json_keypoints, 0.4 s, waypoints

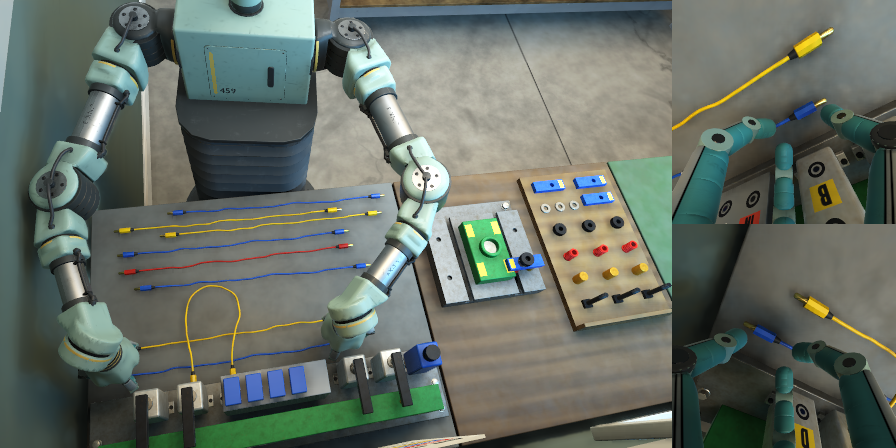R 674 -243 45, 5 -2 -100, -13 99 -2, 38, tips 0 -47 146, 15 9 147, -15 9 147. L 616 209 43, -1 4 -100, -13 99 4, 38, tips 0 47 147, 15 -9 147, -15 -9 146. Base. Camera 841 43 1134, -42 14 -90, 5 99 13
{"right": {"points": [668.2, -240.8, 164.4, 678.4, -271.7, 45.2, 670.6, -213.8, 43.9], "thumb": [0.0, -47.0, 146.3], "index": [15.0, 8.9, 146.9], "middle": [-14.8, 8.8, 146.9]}, "left": {"points": [617.5, 204.4, 162.9, 612.6, 237.6, 44.0, 619.9, 179.7, 41.9], "thumb": [0.0, 46.8, 146.7], "index": [15.1, -9.0, 146.7], "middle": [-14.9, -8.6, 146.2]}, "base": [0.0, 0.0, 0.000]}

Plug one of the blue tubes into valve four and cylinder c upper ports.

{"right": {"points": [666.7, -241.0, 144.9, 679.0, -271.5, 25.8, 670.7, -213.1, 24.6], "thumb": [0.0, -46.4, 146.8], "index": [15.4, 9.1, 147.1], "middle": [-15.4, 9.0, 147.1]}, "left": {"points": [617.4, 205.1, 137.3, 613.6, 238.9, 18.6, 620.4, 180.6, 16.3], "thumb": [0.0, 47.0, 146.6], "index": [15.1, -9.1, 146.7], "middle": [-15.0, -8.6, 146.1]}, "base": [0.1, 0.0, 0.000]}
